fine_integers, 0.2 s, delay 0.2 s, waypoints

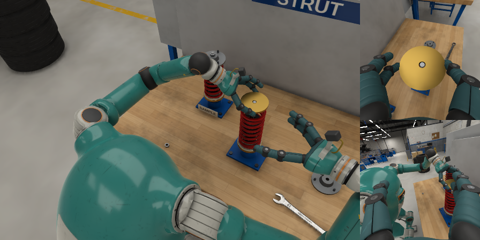R 318 -295 486, 11 99 -7, 99 -12 -12, 126, tips 0 -75 146, 12 74 147, -12 74 147. L 512 -130 336, 34 -71 -62, -93 -37 -9, 95, tips 0 58 145, 12 -62 146, -12 -47 146. Base. Camera -118 -428 1076, 43 47 -77, 63 -76 -12
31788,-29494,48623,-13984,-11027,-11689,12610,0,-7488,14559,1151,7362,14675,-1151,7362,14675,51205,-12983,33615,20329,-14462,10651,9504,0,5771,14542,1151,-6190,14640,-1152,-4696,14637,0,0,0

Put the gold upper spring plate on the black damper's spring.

31772,-29466,48647,-13984,-11027,-11689,12610,0,-7487,14560,1151,7360,14675,-1152,7360,14675,51234,-12986,31602,20373,-14553,10657,8055,0,3604,14601,1151,-6225,14633,-1151,-1910,14276,-26,-19,4
